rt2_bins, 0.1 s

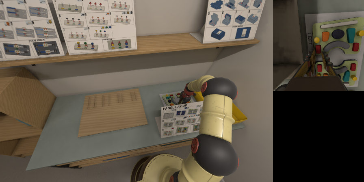R 659 -126 39, 0 0 -100, 93 37 0, 24. Base. Camera 55 205 905, 63 12 -77, 19 -98 0

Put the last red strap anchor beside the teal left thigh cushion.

0 128 128 130 128 128 128 192 128 128 128
